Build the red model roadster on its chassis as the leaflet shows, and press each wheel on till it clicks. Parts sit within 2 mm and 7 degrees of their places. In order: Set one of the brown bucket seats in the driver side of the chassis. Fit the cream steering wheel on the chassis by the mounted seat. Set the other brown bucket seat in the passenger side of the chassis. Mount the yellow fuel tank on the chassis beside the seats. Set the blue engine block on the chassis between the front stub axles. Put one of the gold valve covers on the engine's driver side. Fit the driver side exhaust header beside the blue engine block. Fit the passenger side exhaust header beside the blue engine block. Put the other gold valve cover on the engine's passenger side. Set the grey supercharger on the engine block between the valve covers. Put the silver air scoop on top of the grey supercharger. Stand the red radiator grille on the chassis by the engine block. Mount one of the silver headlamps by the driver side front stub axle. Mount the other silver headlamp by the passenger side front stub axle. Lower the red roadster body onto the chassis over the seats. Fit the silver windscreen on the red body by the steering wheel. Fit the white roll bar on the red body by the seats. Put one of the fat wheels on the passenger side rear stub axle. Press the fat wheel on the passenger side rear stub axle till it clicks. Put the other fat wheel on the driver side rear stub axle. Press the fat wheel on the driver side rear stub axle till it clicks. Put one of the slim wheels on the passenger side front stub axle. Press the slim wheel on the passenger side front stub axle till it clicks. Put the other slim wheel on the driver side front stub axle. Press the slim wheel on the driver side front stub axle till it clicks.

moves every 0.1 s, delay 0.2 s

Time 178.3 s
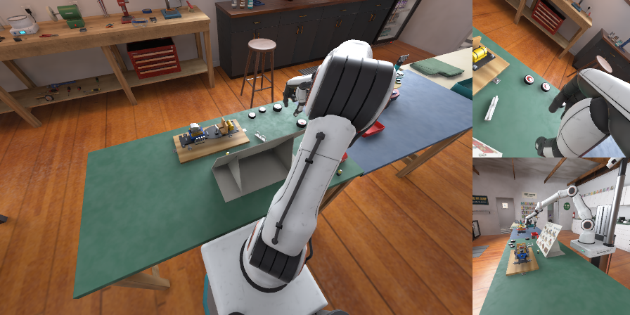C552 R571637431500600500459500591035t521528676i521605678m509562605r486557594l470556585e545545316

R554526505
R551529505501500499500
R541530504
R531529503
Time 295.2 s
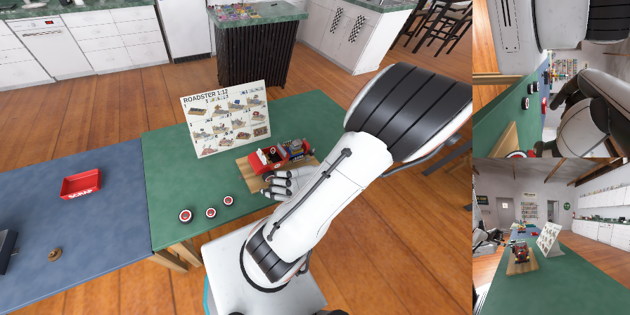C552 R528653336428563529446474420046t521520677i521613678m509562605r486557594l470556585e546538299

R466485499497468496500
R464487499497468496500
R464490499499468496500
R463493499500469497500
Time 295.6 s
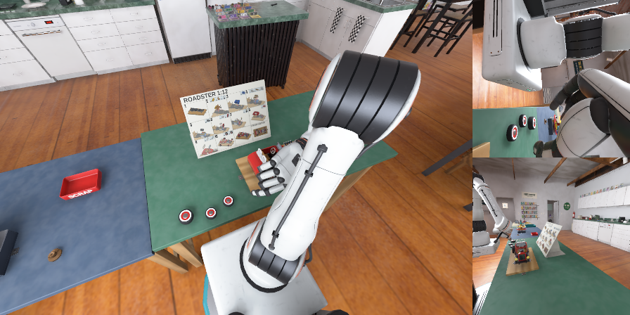C552 R514646334429569489487472405046t521520677i521613678m509562605r486557594l470556585e534537304

R460496498500470498500
R458499497501470499500
R457502496502470500500
R454506495502469502500
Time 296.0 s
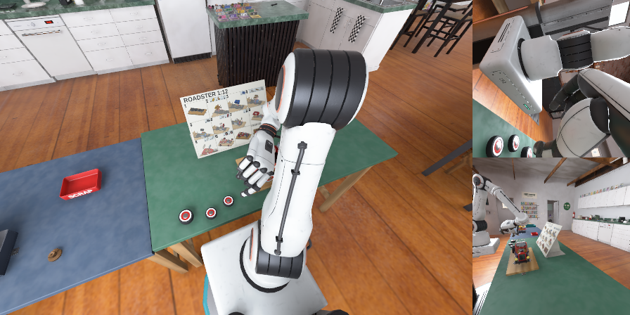C552 R500645332443573462525471408046t521520677i521613678m509562605r486557594l470556585e521538309

R452510493502469504500
R451514490502468505500
R451518487503466507500
R454522485503465509500
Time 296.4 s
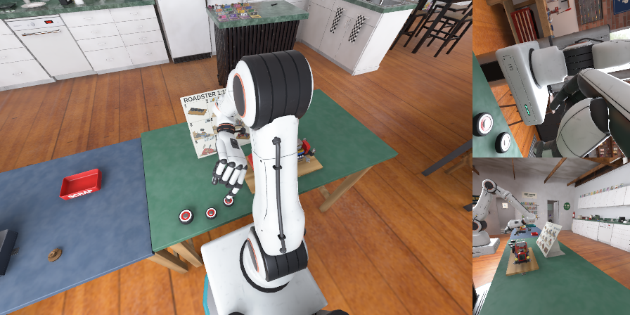C552 R480648328465573441567475430046t521520677i521613678m509562605r486557594l470556585e504542314

R458523483502464510500
R462524485501465510500
R463524488500466511500
R468522491499470510500
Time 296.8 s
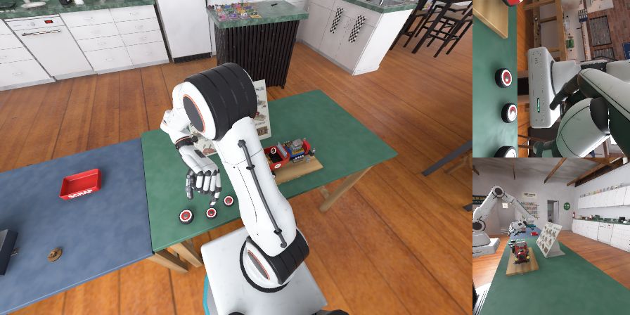C552 R462658321494572431596486476046t521520677i521613678m509562605r486557594l470556585e485549312

R473519492498475509500
R481515494498483507500
R490511497499491504500
R497506499500497503500
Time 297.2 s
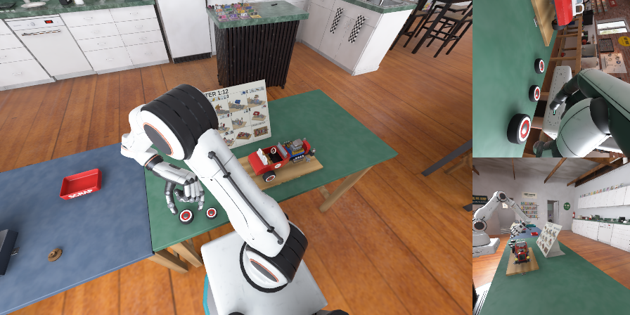C552 R449667317516570430598497520046t521520677i521613678m509562605r486557594l470556585e473554307

R500502500
hold
hold
R502500500500500500500
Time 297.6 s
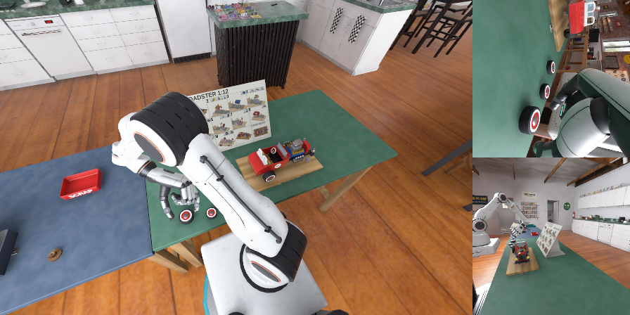C552 R447670317518570431597500526046t521520677i521613678m509562605r486557594l470556585e472555307

hold
R501502500
R501508500
R502515499
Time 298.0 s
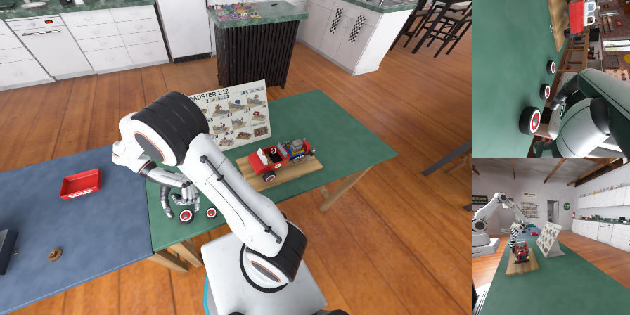C552 R447670317518570431597500526046t521520677i521613678m509562605r486557594l470556585e471555307

R502519499501499500500
R502518500t500504500i500496500
R501511500t500505500i500495500
R501504500t500505500i500495500
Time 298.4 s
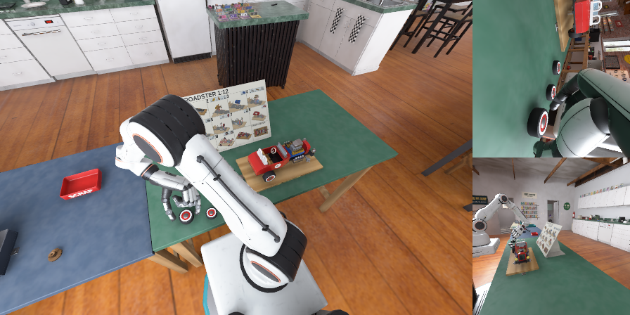C552 R448677316519570431596500527046t521520677i521613678m509562605r486557594l470556585e468559309

Rt500504500i500495500
Rt500504500i500495500
Rt500505500i500495500
Rt500505500i500495500
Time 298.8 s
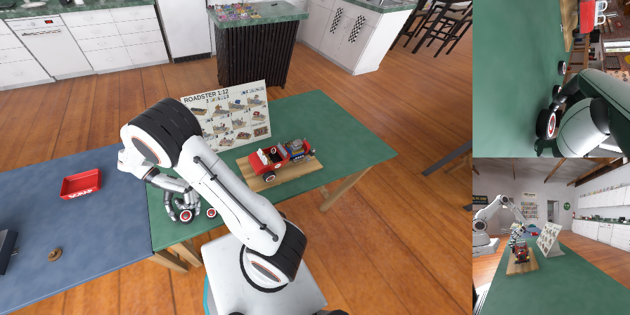C552 R448679317519570431596500527035t521527677i522605678m509562605r486557594l470556585e468559309

Rt500502500i500498500
Rt501509498i501491498m500500498r500501497l501500497
Rt502517497i502483497m500499495r500500496l501500496
Rt501520496i502480496r500500496
Ri502481496m500500495r500500496l501501496
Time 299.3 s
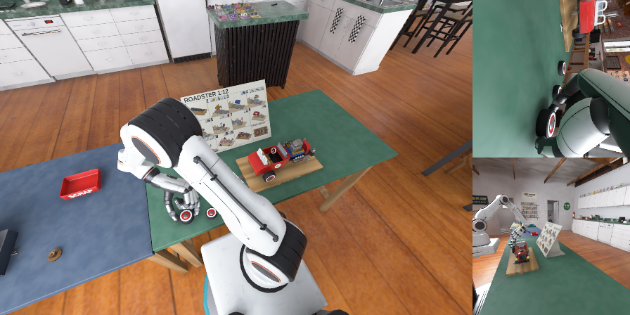C552 R448679317519570431596500527031t522529677i522602678m509561602r486557591l470556582e468559309

Rt501521496i502480496m500500495r500500496
R502499500r500501496l501501497
R503499499m500500496r500501496l500501497
Rm500500496r500501496l500501497
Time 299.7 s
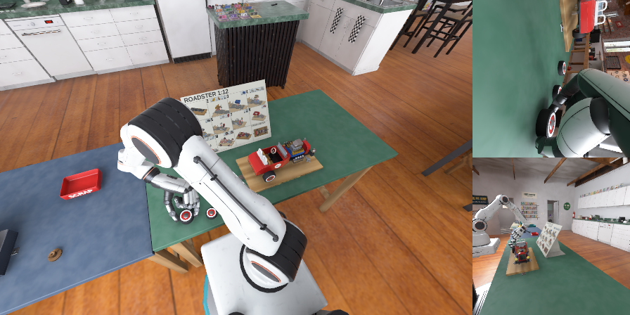C552 R448679317519570431596500527031t521529677i522602678m509561596r486557586l470557578e468559309

hold
R501499500m500501496r499501497l500501497
hold
R501494500496499502500m500502498r499502498l500501498
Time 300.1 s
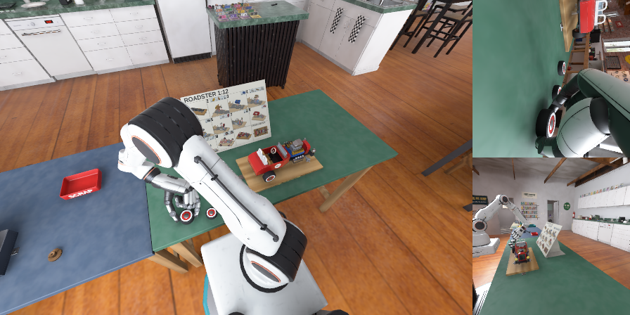C552 R448679317519570431596500527031t521529677i522602678m509562592r486558582l470558575e468559309

R502488501492497505500
R502486503484494511500m500501499r500502498
R502489503476491517500
R502492504473489521500
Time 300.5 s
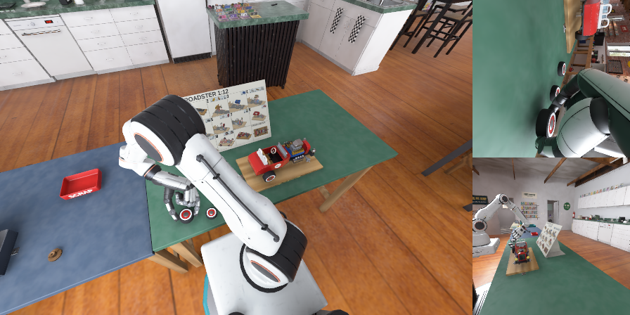C552 R448675317517562423594512531032t521529677i522602678m509564590r486560580l469559573e471558310

R502493504473488522500
R501493503474487524500
R500494502476487525500
R501494501477488526500
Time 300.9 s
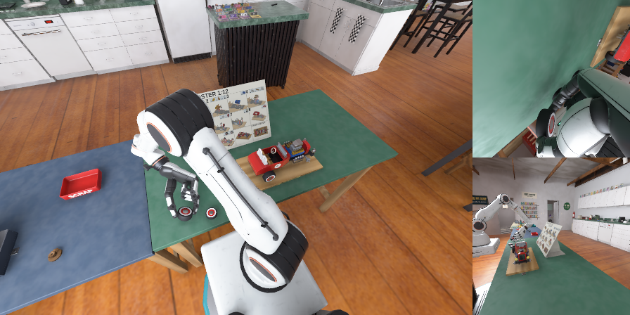C552 R449671317518532407577554533032t521529677i522602678m509564589r486560580l469559573e474559316

R501494501478488527500
R500494502479488529500
R500493502480488529500
R500493501482488530500
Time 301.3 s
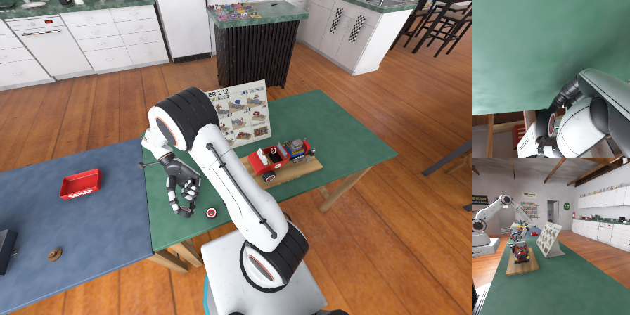C552 R449667318529507405542589520032t521529677i522602678m509564589r486560580l469559573e476561321

R500493501484488531500
R501492501485488531500
R502492502486489532500
R502493503488489533500
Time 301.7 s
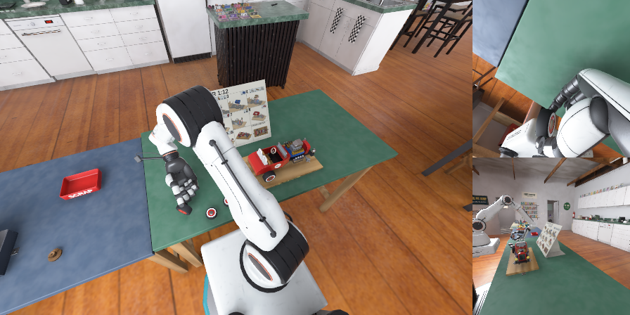C552 R449664319546500411496600498032t521529677i522602678m509564589r486560580l469559573e478562324

R503495505489488533500
R503497504491488534500
R502500503492488534500
R503502503494488535500
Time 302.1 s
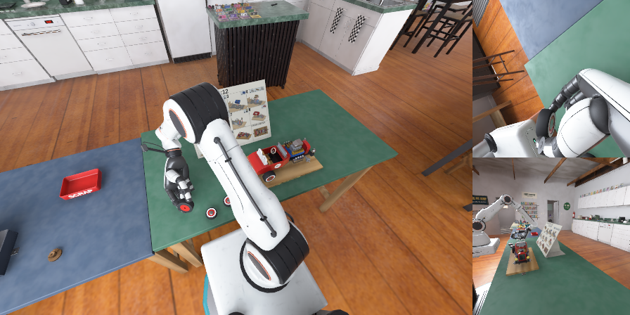C552 R451663322561515422446580473032t521529677i522602678m509564589r486560580l469559573e481561325

R503503502496489535500
R504503501498489535500
R505504500499489535500
R505505500500490532500
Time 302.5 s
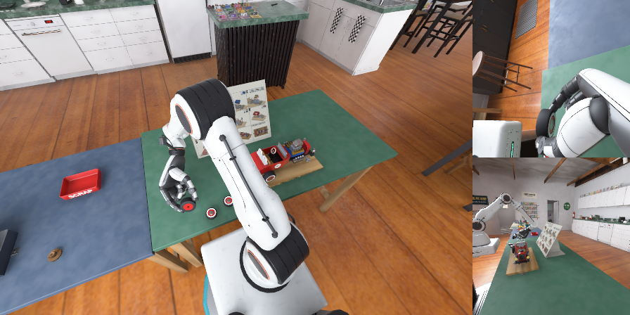C552 R451666323560540431422546458032t521529677i522602678m509564589r486560580l469559573e485558325

R504505500501491529500
R503505500502492524500
R504505500502494518500
R503505499502497512500t503521496
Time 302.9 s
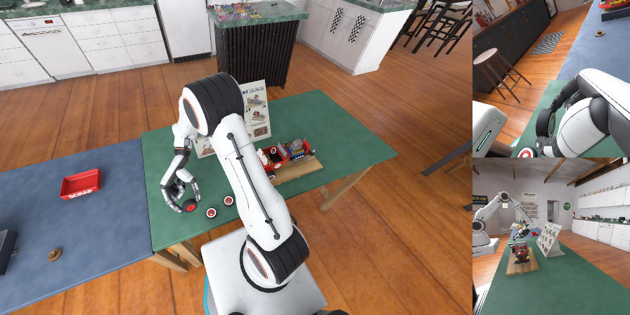C552 R451670324547565440416510446032t521529677i522602678m509564589r486560580l469559573e489555324

R502505499501498508500
R502505499
R501504499500500501500
R501502499
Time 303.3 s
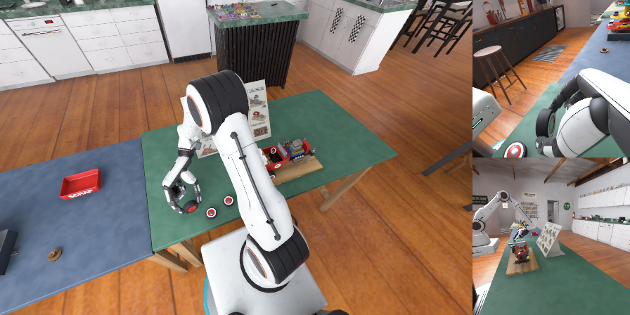C552 R452673324540572443418500443032t522529677i522602678m509564589r486560580l469559573e490555325

hold
R501500500
hold
hold
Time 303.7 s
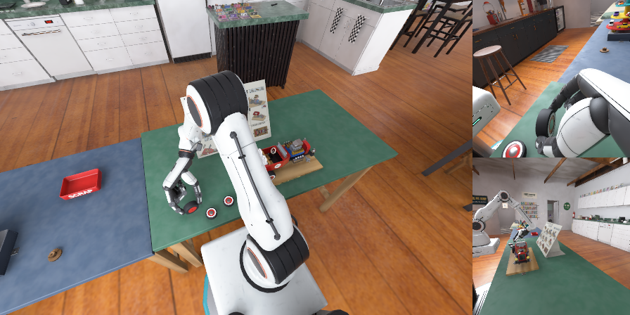C552 R452674324540572443418500443032t522529677i522602678m509564589r486560580l469559573e490555325

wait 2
R501501499500499500500
R501502499
R501504499
R501505499
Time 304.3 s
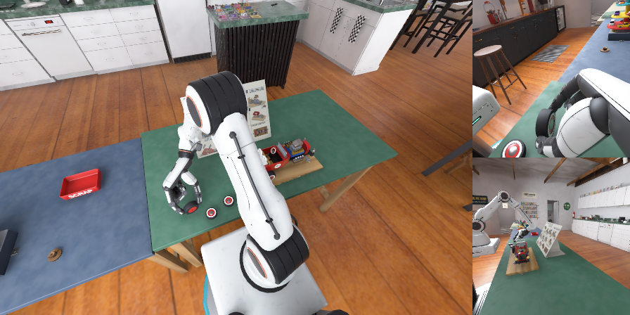C552 R452675324540572443418500442032t522529677i522602678m509564589r486560580l469559573e489555325

R501505499
R501503500
R501499499
R502498499
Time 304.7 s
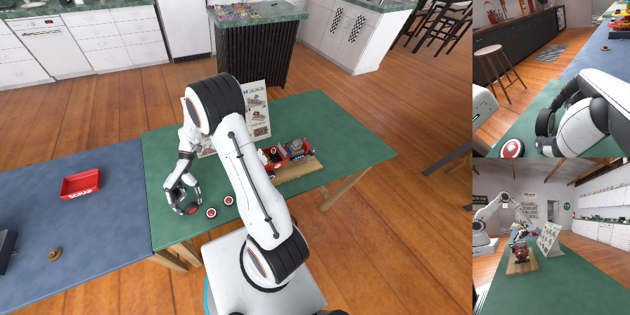C552 R451676324540572443418500442032t523529677i522602678m509564589r486560580l469559573e489557326

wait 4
Rt500515497i501486497
Rt500504499i500496499
Rt500499500i500501500
Rt501499500i501501500
Rt501498500i501502500
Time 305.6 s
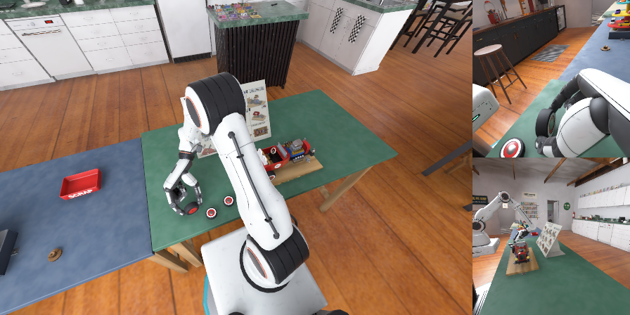C552 R452676324540572443418500442035t522527677i521604678m509564589r486560580l469559573e489556326

Rt500498500i500502500
Rt500494500i500506500m500499503r500499502l500499502
Rt499495500m500499508r500499505l501497504
Rt499497500m500499508r500498505l501497508
Rm500500509r500498509l500499505
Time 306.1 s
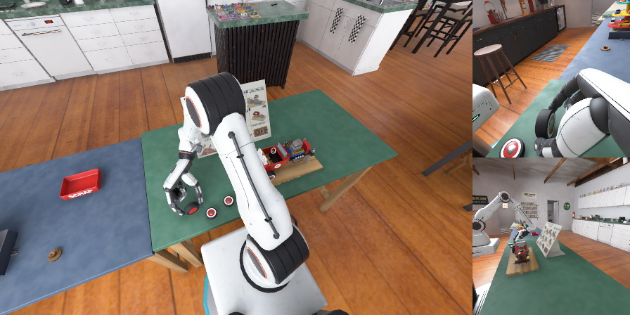C552 R452676324540572443418500442041t522523677i522608678m509563591r486560581l469559574e489556326

Rm500500508l500499503
Rt500501500m500500507r500499506l501500502
R501499499501500501500l501500502
R502498498506500504500r500500503l501500502
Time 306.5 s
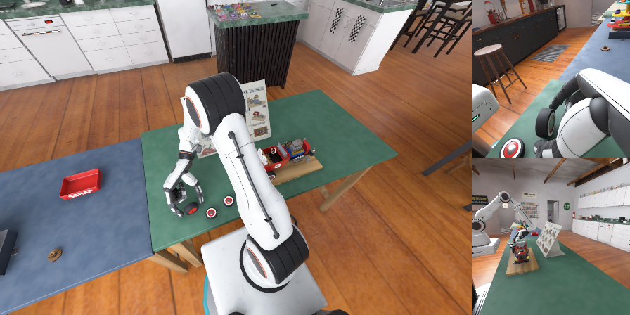C552 R452676324540572443418500442043t521522677i522610678m509562604r486557591l469556580e489556326

R503496498510500507500l500500503
R503495497512500509500
R503497497513500509500
R503497497513500509500l501500501
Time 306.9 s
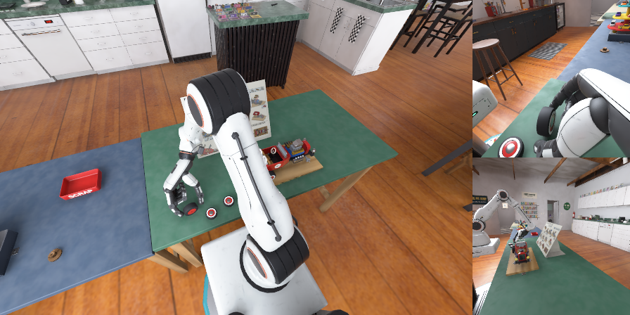C552 R452676324535580451418500442042t521523677i522610678m509562605r486557594l469556583e493550320

R503497497513500509500t500504500i500497500
R504497497512500509500t500506500i500495500
R504497497511500508500t500506500
R502498498507500505500t500505500i500496500
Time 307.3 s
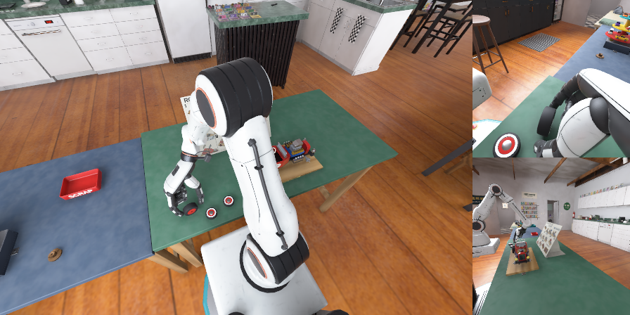C552 R452676324523592468418500442040t522524677i522609678m509562605r486557594l470556585e500541309

Rt500505500i500496500
Rt499500500i499500500
Rt500507499i500493499m500500498r500500498l500500499
Rt501515497i501485497m500499495r500500496l500500496
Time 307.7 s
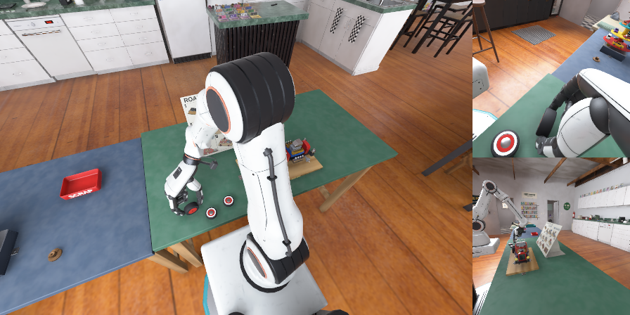C552 R452675324517595476418500442033t522529677i522605678m509562605r486557594l470556585e503539305

Rt501520496i502480496r500500496l501500496
Rm500500495r500500496l501501496
Rt501520496i502480496m500500495r500500496l501501496
R501496500t502520496r500500496
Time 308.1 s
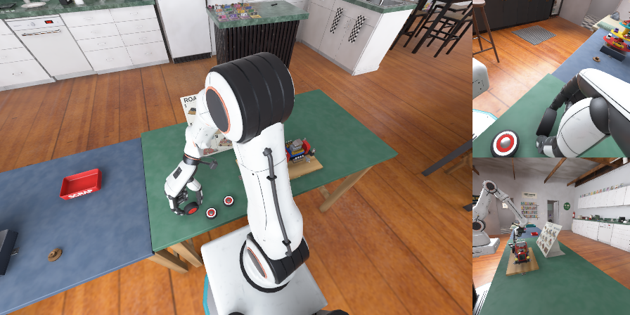C552 R452675323518595475418500442030t521531677i521604678m509561601r486557590l470556581e503539305

R502483501m500500496r500501496l500501497
R504468503i503480496m500500496r500501496l500501497
R508456507500501500500
R511450511m500501496r499501496l500501497
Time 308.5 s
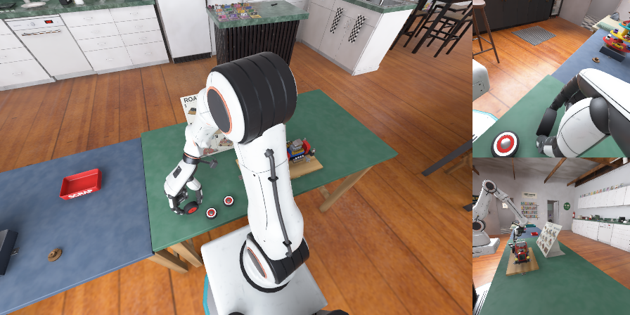C552 R453668324517595476418500443030t521531677i521603678m509562594r486558584l470558576e506537301

R514448515499502499500
R516450517499502499500
R519452521499502499500m500501498r500502499l500501499
R521455523499502499500
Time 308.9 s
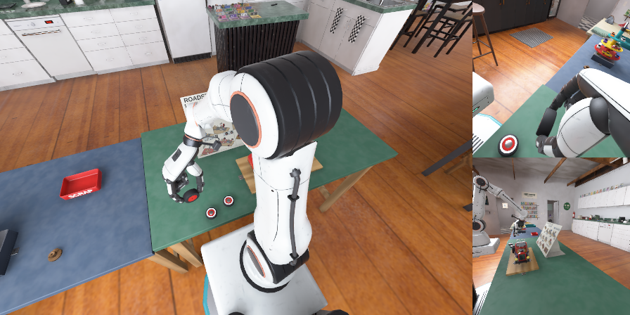C552 R457649329516596476417500445031t521531677i522603678m509563590r486558581l469559573e514533291

R524458527499502499500
R527461529499502498500r499502499
R529466532499502498500
R531471535499502498500
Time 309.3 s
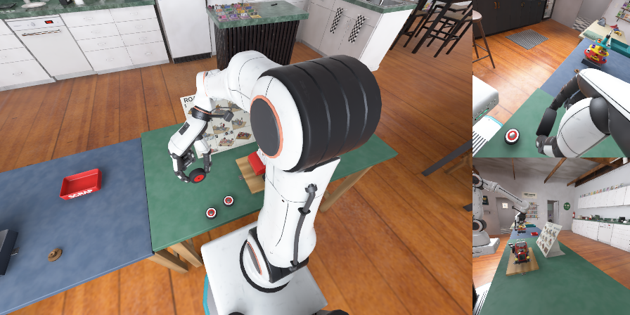C552 R468628341515596475414500448031t521531677i522603678m509564589r486560580l469560573e518532288

R534479539499502498500
R536487540499502498500
R538496541499502499500
R538504541499502499500
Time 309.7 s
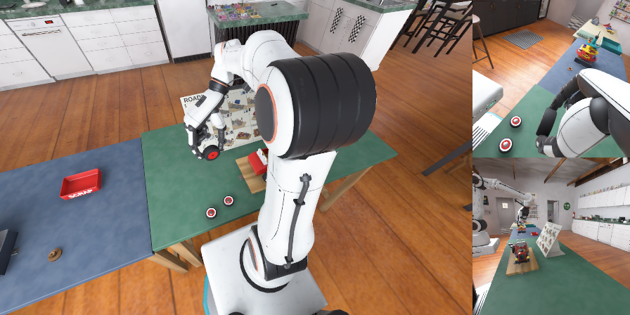C552 R480619355514595474413500451031t521531677i522603678m509564589r485561580l469560572e518534296

R536513539499502498500
R535521538500502498500
R533528534
R531534532501502499500
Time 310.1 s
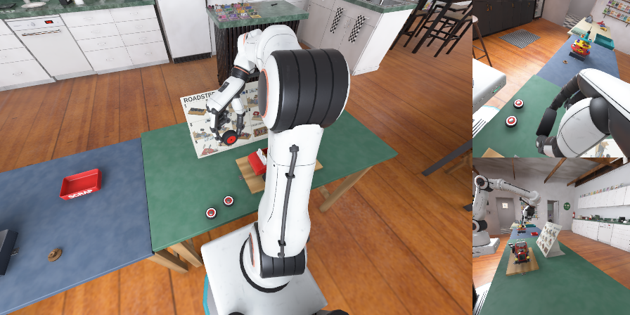C552 R496621372514595472411499455031t521531677i522603678m509564589r485561580l469560572e521540312

R527539528501502499500
R525542525501502499500
R523546522
R520547519501501500500
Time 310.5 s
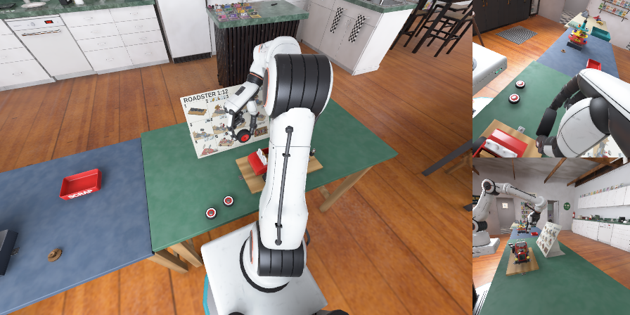C552 R510639387513595470409500458031t521531677i522603678m509564589r485561580l469560572e525548326

R518548515502501500500
R515546511502501499500
R511539507502501499500
R508531504502501500500
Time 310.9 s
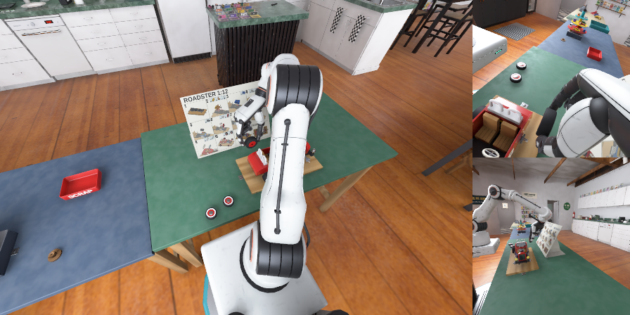C552 R517657394513595470408500460031t521531677i522603678m509564589r485561580l469560572e529558337

R506523500
R505516496501500500500
R503508495
R502502495
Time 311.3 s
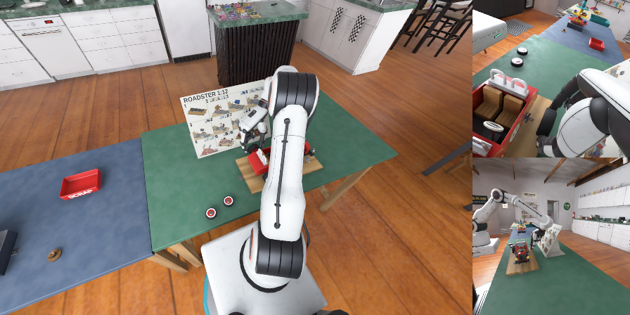C552 R520670395513595470408500461031t521531677i522603678m509564589r485561580l469560572e531563341

R501499496
hold
hold
R500499499
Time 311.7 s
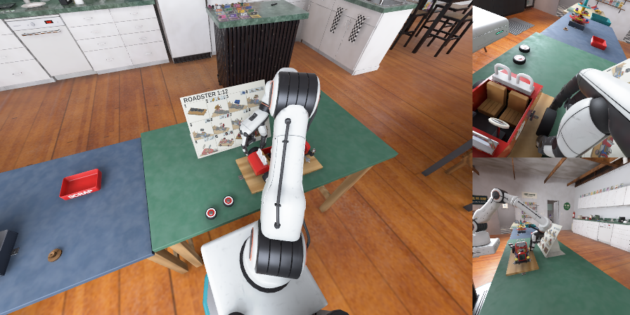C552 R521671394513595471408500461031t521531677i522603678m509564589r485561580l469560572e531562340

hold
hold
R499499498
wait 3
R501499498
